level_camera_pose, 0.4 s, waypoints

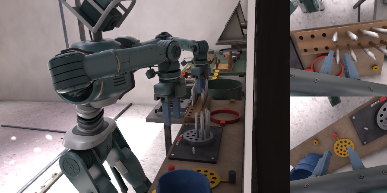R 56 340 832, 1 100 0, 59 0 81, 44. L 241 420 1365, 0 100 2, 62 -2 78, 25. Base. Camera 540, -3 30 95, 100 8 0
R514585458501600500559500581044 L560605591500600502562498578025 B500500500

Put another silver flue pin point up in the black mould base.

L560605591500600502562498578000
